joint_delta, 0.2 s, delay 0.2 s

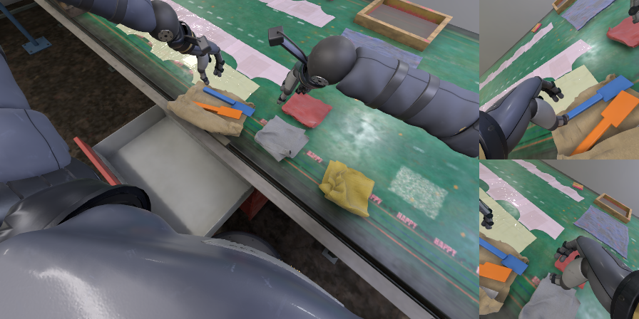R joints 81 18 -82 103 48 -79 95, 539 68 954, -2 32 -95, 100 -5 -4, 32, tips 15 24 125, 24 71 125, 7 70 125, -10 40 66, -21 39 60. L joints -45 135 16 105 89 -15 40, 565 304 921, -1 -4 -100, -97 25 1, 36, tips 15 -21 125, 23 -72 125, 6 -72 126, -10 -40 66, -21 -39 59. Torso joints 655. Base. Head 22 62. Camera 110 25 1347, 43 18 -88, 38 -93 0

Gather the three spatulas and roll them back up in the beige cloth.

R491586511562510560433500t500499500i500500500m500500500r500500500l500500500 L434500600563219387808499t500501500i500500500m500499500r500500500l500501499 T501
